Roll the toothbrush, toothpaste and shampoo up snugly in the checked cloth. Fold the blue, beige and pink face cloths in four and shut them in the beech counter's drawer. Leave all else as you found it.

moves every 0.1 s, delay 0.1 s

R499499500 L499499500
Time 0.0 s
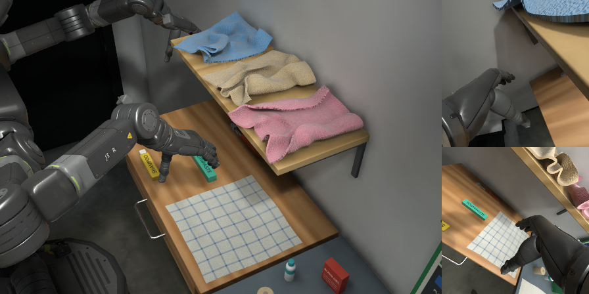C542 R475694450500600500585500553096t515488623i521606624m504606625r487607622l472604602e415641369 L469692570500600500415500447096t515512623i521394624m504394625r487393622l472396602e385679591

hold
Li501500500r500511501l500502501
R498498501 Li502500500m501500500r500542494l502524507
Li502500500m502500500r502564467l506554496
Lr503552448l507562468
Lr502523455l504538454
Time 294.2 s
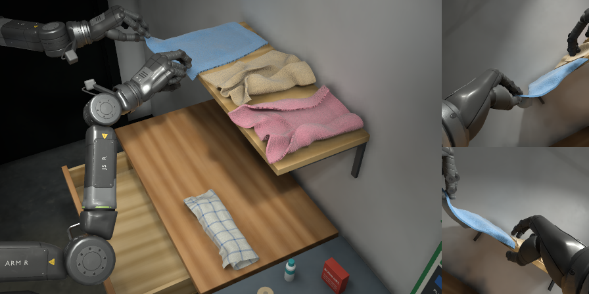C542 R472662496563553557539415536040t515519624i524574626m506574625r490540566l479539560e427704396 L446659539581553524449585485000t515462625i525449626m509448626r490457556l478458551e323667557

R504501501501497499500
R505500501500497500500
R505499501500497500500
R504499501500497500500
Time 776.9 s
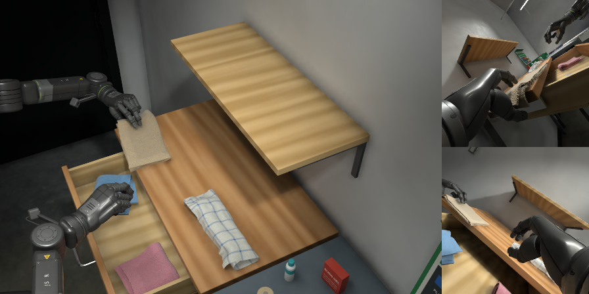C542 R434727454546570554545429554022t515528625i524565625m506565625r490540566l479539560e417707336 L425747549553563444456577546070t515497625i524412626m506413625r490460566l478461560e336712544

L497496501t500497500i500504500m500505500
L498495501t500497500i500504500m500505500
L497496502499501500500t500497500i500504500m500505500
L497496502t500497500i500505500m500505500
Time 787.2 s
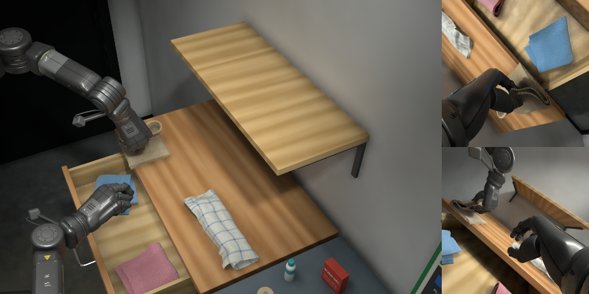C542 R434727454546570555545429554022t515528625i524565625m506565625r490540566l479539560e417707336 L434733519502572570453439564003t515469626i524451625m507450626r490457556l478458551e358671539

L501500495504500502500
L501500494505500502500
L502501493506500502500
L502501493506500502500
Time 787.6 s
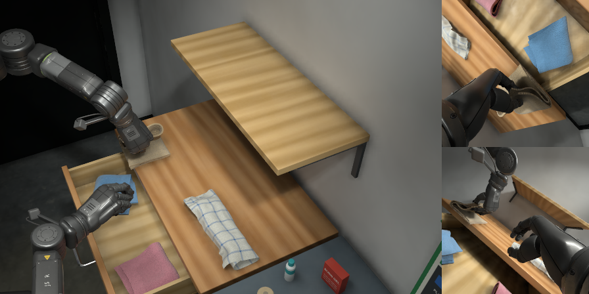C542 R434727454546570555545429554022t515528625i524565625m506565625r490540566l479539560e417707336 L434734517500568573455435561003t515469626i524451625m507450626r490457556l478458551e361670536

L501501494506500502500
L501502494507500503500
L501503495507500503500
L500503496506500502500
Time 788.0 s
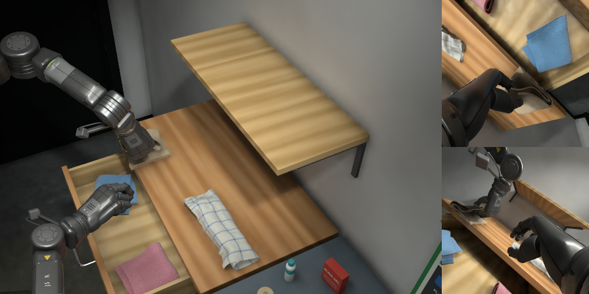C542 R434727454546570555545429554022t515528625i524565625m506565625r490540566l479539560e417707336 L435734515497561579457428554003t515469626i524451625m507450626r490457556l478458551e366670531

L499502497505500502500
L499502497504500501500
L500501499503500501500
hold
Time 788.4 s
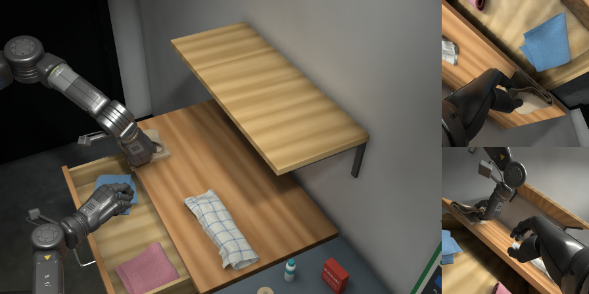C542 R434727454546570555545429554022t515528625i524565625m506565625r490540566l479539560e417707336 L436736513496554584459423548003t515469626i524451625m507450625r490457556l478458551e369671527

L499500500
hold
hold
hold
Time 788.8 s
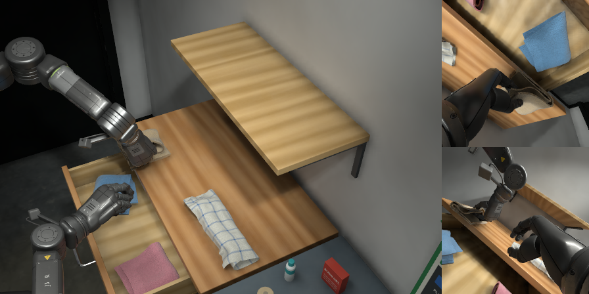C542 R434727454546570555545429554022t515528625i524565625m506565625r490540566l479539560e417707336 L436736513495553584460422547003t515469626i524451625m507450625r490457556l478458551e369671527

hold
Lt501483495i498505498m498506497r500500501l500500501
Lt500492497i500496500m499496499r500501504
Lt500501499i500491500m499486500r500502508l501502504
Lt500505499i501483501m500483500r500501506l501503507
Lt500507499i500482500m500485500
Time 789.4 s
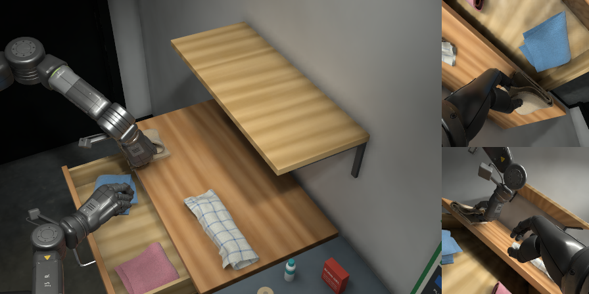C542 R434727454546570555545429554022t515528625i524565625m506565625r490540566l479539560e417707336 L436736513495553584460422547007t515468625i524447625m506445625r490458560l478459552e369671527

L499498500i500489500m500493500r500500502
Lt500502500i499497499m500498500r500500502l500500502
hold
Li500501500m500501500r500500501
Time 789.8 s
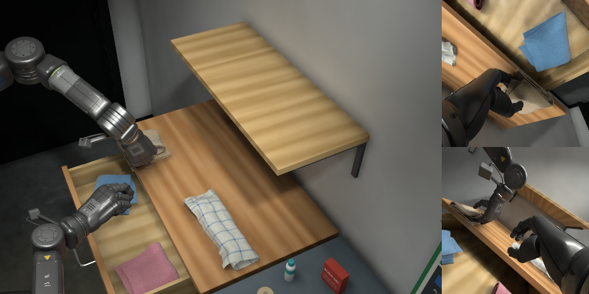C542 R434727454546570555545429554022t515528625i524565625m506565625r490540566l479539560e417707336 L436736513495553584460422547027t515474624i524432625m506432625r490459564l478461559e369671527

Lr500501501
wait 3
L499498500
hold
hold
L499498499
L500498497
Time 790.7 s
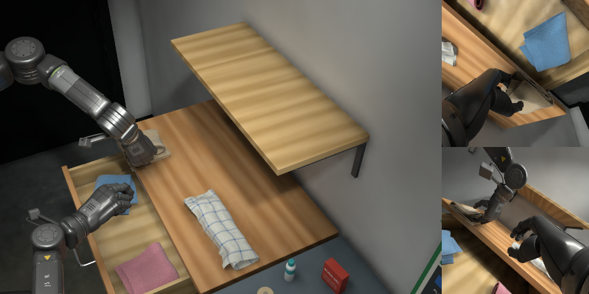C542 R434727454546570555545429554022t515528625i524565625m506565625r490540566l479539560e417707336 L436736513495553584460422547026t515474624i524433625m506433625r490460566l478461559e369671526

L501498494
L502498491
L503498489
L503497489
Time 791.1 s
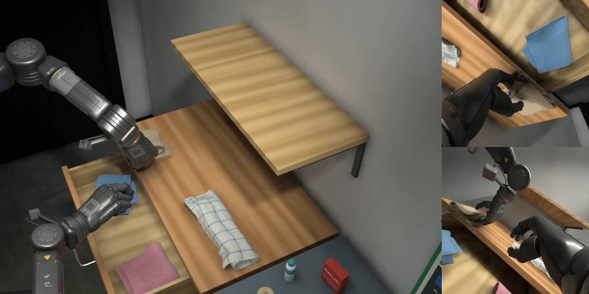C542 R434727454546570555545429554022t515528625i524565625m506565625r490540566l479539560e417707336 L437735510495553584460422547026t515474624i524433625m506433625r490460566l478461559e371671525

L503497490
L503498489
L503498488
L503497488
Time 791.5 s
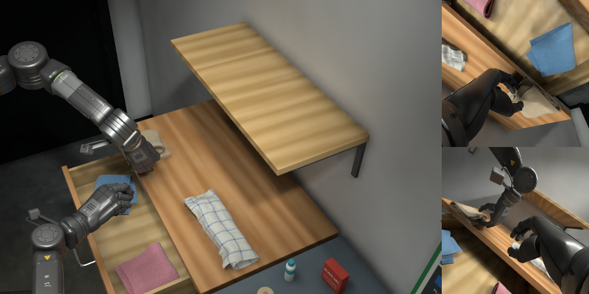C542 R434727453546570555545429554022t515528625i524565625m506565625r490540566l479539560e417707336 L439735505495553584460422547026t515474624i524433625m506433625r490460566l478461559e373671521

L503496490
L503494492
L502491493498500499500
L501487494495500498500
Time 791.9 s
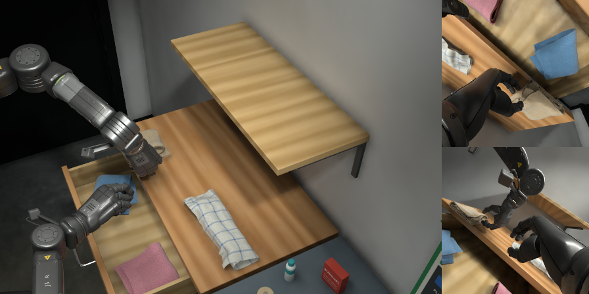C542 R434727453546570555545429554022t515528625i524565625m506565625r490540566l479539560e417707336 L441733501495554584460422548026t515474624i524433625m506433625r490460566l478461559e375671517

L501482496493500497500
L500479497491500496500
L500481497491500496500
L500486498494500497500
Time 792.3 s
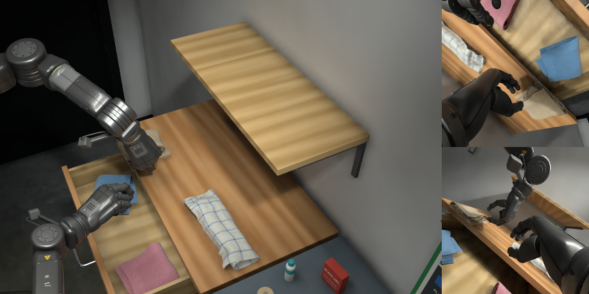C542 R434727454546570555545429554022t515528625i524565625m506565625r490540566l479539560e417707336 L442726498498563578456430556026t515474624i524433625m506433625r490460566l478461559e373668520

L499491499497500499500
R499499500
L499498501
hold
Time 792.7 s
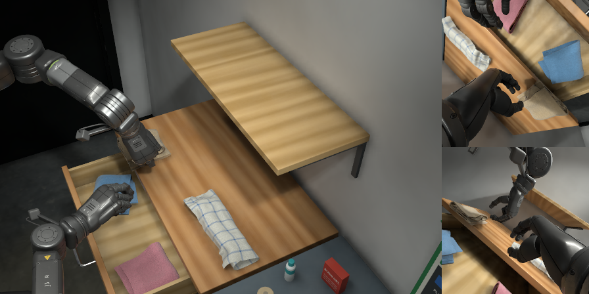C542 R434727453546570555545429554022t515528625i524565625m506565625r490540566l479539560e417707336 L442723498499566575455433559026t515474624i524433625m506433625r490460566l478461559e372667522

hold
Rt500497500i500503500m500503500 L498498501499500499500
Rt500492500i500508500m500508500 L497496502498500499500
Rt500486500i500513500m500514500 L496494505497500499500
Rt500486500i500514500m500514500 L495492506496500498500
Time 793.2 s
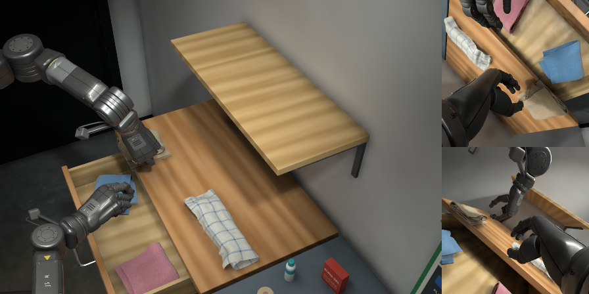C542 R434727454546570555545429554032t515524625i524570625m506570625r490540566l479539560e417707336 L441723498500567574455434560026t515474624i524433625m506433625r490460566l478461559e371667523

L494489508494500498500
L493488510493500497500
R499498500 L492488512492500496500
L491489512491500496500
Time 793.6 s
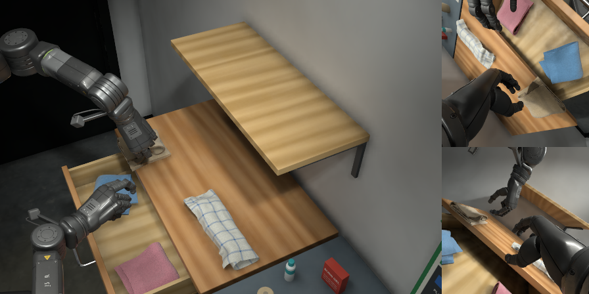C542 R434727454546570555545429554055t515512625i524582625m506582625r490540566l479539560e417707336 L439719502503574568452441566026t515474624i524433625m506433625r490460566l478461559e367666529

L491489512490500497500e482499519
R499498501 L491490513490500497500
R499497500 L491490513490500496500
L490491514489500496500
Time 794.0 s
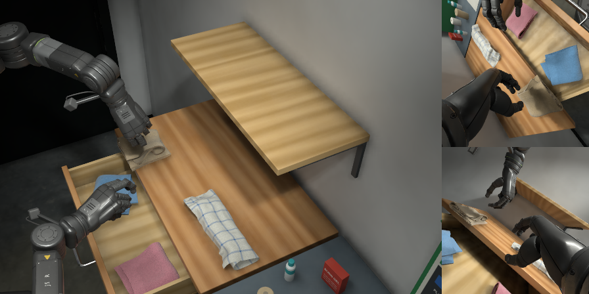C542 R434727454545570555545429554056t515512625i524582625m506582625r490540566l479539560e417707336 L436715506507582556450454573026t515474624i524433625m506433625r490460566l478461559e359666538

R499498500 L489491514489500495500
R499498501 L488491515488500495500
R499497502 L487491516487501495500
R500497504499500501500 L486492516486501495500
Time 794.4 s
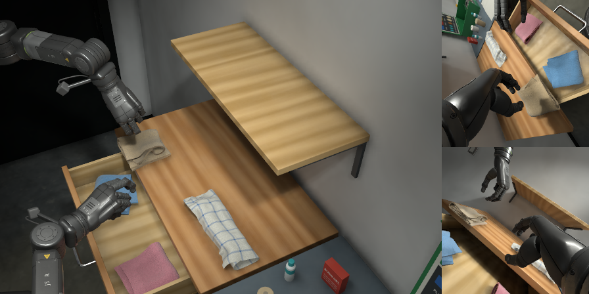C542 R434726454546570555545429554056t515512625i524582625m506582625r490540566l479539560e417707336 L432712512513590541447471580026t515474624i524433625m506433625r490460566l478461559e348669546

R501497507498500502500 L486493516485500495500
R502496511497500503500 L486493516485500495500
R503495516495501503500 L485494516486500494500
R503494520495501504500 L484496516486499495500
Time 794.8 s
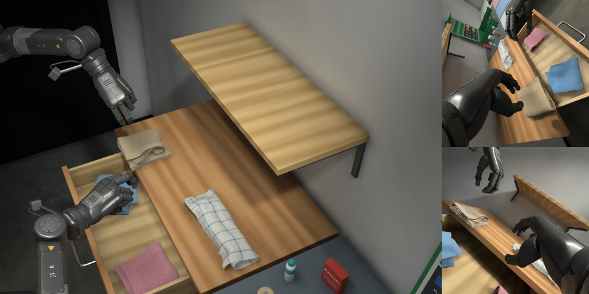C542 R435725457543574552548432556056t515512625i524582625m506582625r490540566l479539560e419707340 L427709518521596521447493584026t515474624i524433625m506433625r490460566l478461559e336674553

R503495522494500505500 L484498515485498496500
R504495523493500505500 L483498514485497496500
R505494525493501505500e515488534 L481499514484496497500
R505494526493501506500 L479499514483495497500
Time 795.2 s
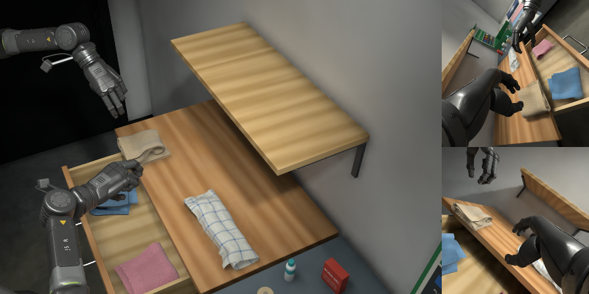C542 R437724467538581544553442562056t515512625i524582625m506582625r490540566l479539560e426705352 L420708524527596500444515581026t515474624i524433625m506433625r490460566l478461559e323680557

R505494526493501506500 L477499513482494497500
R504495526493501506500 L476500512483494498500
R504496525494501506500 L478499511484493498500
R504497523494501505500 L479499509486493498500
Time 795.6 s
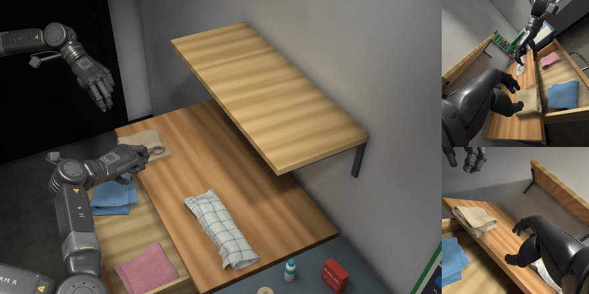C542 R439722479531589535558454567056t515512625i524582625m506582625r490540566l479539560e431700367 L410708529531592479438537569026t515474624i524433625m506433625r490460566l478461559e308684559

R504497521494500505500 L482500506489494498500
R504498520495500505500e503489527 L484500504492494498500
R504499521495501504500e502490528 L486500503493494498500
R503500522495501504500e500491529 L487500503494494498500
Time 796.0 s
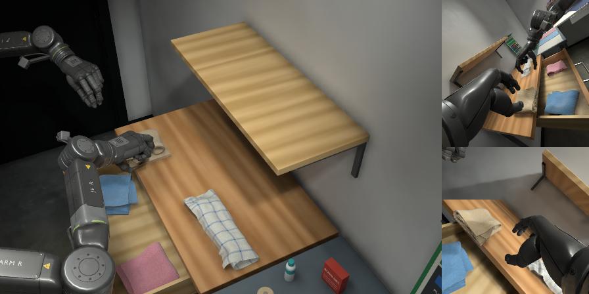C542 R440722488524593527562464570056t515512625i524582625m506582625r490540566l479539560e433696379 L403709532537587468433549556026t515474624i524433625m506433625r490460566l478461559e296685559

R503500523495501505500 L487500502495495498500
R504501522495501505500 L487499502495495497500
R504501522495501504500 L488500502495495497500
R504501521496501504500 L488501502496495498500
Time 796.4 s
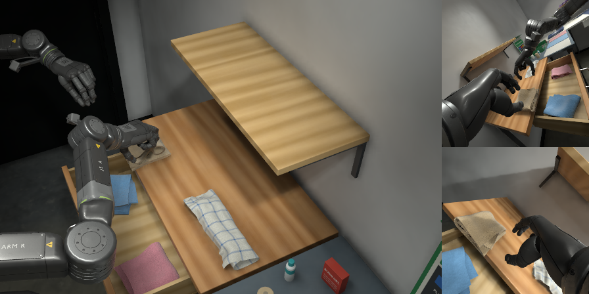C542 R442723498517597519565475572056t515512625i524582625m506582625r490540566l479539560e432692392 L398709533543583464431556546026t515474624i524433625m506433625r490460566l478461559e287684557

R503502519496501504500 L489501501496495498500
R503503516496501504500 L489500501497495497500
R502502514496501503500 L490500501498495497500
R501502511497501503500 L490500500498495497500
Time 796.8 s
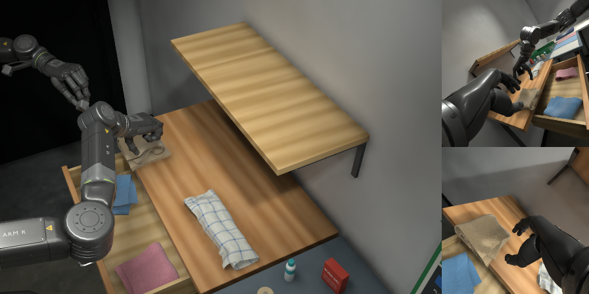C542 R443725506511599512568484572056t515512625i524582625m506582625r490540566l479539560e430690402 L394709534549579463430561538026t515474624i524433625m506433625r490460566l478461559e279681556

R500503509498500503500 L491501499499495497500
R501505507498500502500 L492501499500495497500
R501506506498500502500 L493501498501495496500
R500507505498500502500 L494501498501495496500
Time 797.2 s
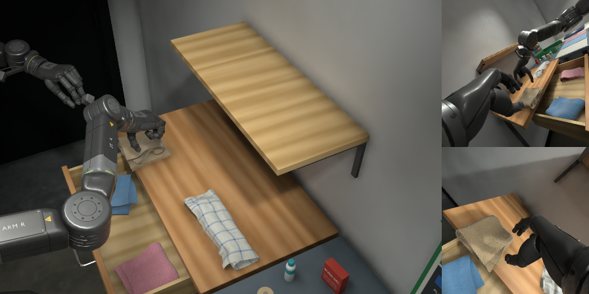C542 R443727510507599508568489572056t515512625i524582625m506582625r490540566l479539560e427690409 L390710535555576466431564532026t515474624i524433625m506433625r490460566l478461559e273678554

R500506503498500502500 L495501498502496497500
R499504502 L496501498502497497500
R500502500 L497501498502497498500
R500501499500500500500 L498500498501498499500
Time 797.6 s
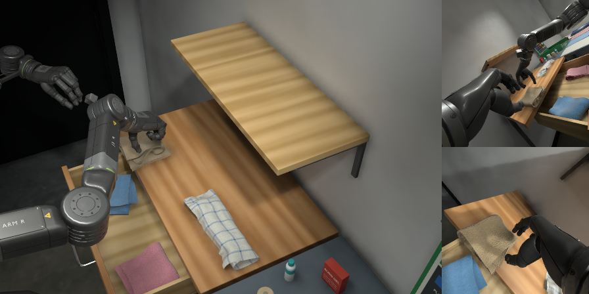C542 R443730512505600505568493573056t515512625i524582625m506582625r490540566l479539560e426690412 L389711535561574472432567530026t515474624i524433625m506433625r490460566l478461559e270675552

R500500499
hold
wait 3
L500498498
L501498497
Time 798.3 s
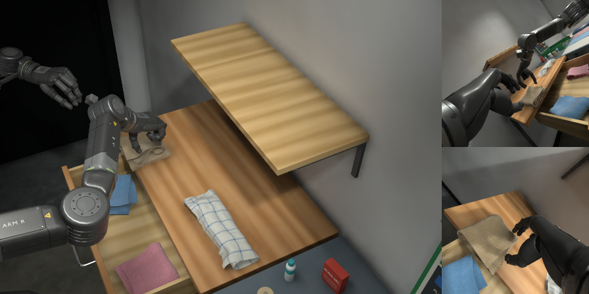C542 R443730512505600505569493573056t515512625i524582625m506582625r490540566l479539560e426691412 L388711535561574473432567529026t515474624i524433625m506433625r490460566l478461559e269674552

hold
hold
hold
R500500499
R500501498
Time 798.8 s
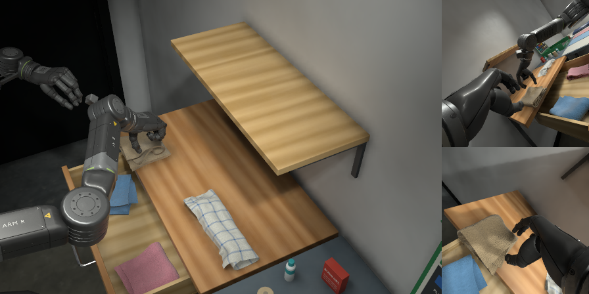C542 R443730512505600505569493573056t515512625i524582625m506582625r490540566l479539560e426691412 L389711534561574473432567529026t515474624i524433625m506433625r490460566l478461559e269675552

R499502498
R499503498500501500500
R499504498
R499505498500501500500
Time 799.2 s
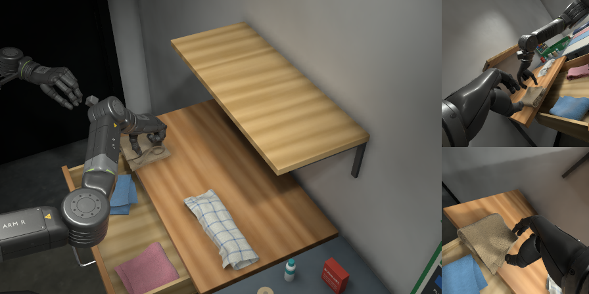C542 R443732512505600505569493572056t515512625i524582625m506582625r490540566l479539560e426692412 L389711534561574473432567529026t515474624i524433625m506433625r490460566l478461559e269675552

R500505498
R500505498e500499501
R500504498500501500500
R499504498
